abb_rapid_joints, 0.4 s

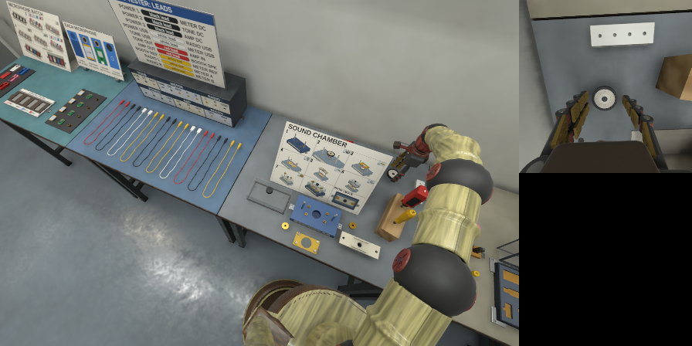R joints -3 63 19 44 0 54 80, 822 43 46, 0 0 -100, -97 -23 0, 70. Torso joints 314. Base. Camera 34 232 987, 37 29 -88, 61 -79 0
MoveAbsJ [-3.0,62.9,18.6,44.4,0.1,53.6,79.6], vmax, fine, tool0;
g_MoveTo 70.1;
Set_torso [314.0];
Set_base [0.0,0.0,0.0];

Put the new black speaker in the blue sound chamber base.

MoveAbsJ [-3.1,63.5,18.7,44.1,0.1,53.0,79.6], vmax, fine, tool0;
